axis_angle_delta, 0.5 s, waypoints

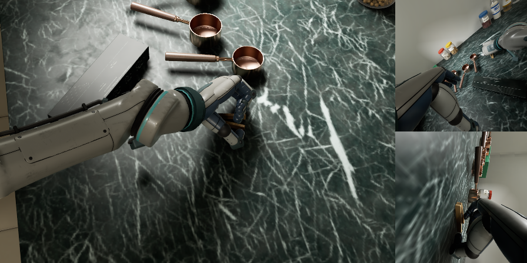R 832 -24 2, 66 -39 -64, 51 86 0, 19, tips 16 22 105, 17 75 105, 6 36 86, -9 32 77, -18 31 68. L 564 201 194, 0 0 -100, -100 0 0, 93, tips 15 10 122, 21 -103 119, 4 -105 123, -13 -106 119, -28 -102 98. Camera 550 -493 779, 21 51 -83, 94 -34 3

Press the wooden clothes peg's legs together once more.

right position: -0.1 0.1 3.9; gripper: 2.6; thumb: 0.0 -0.5 0.2; index: -0.1 0.4 0.0; middle: 0.0 0.0 0.0; ring: 0.0 0.0 0.0; little: 0.0 0.1 0.3
left position: 0.0 0.0 0.0
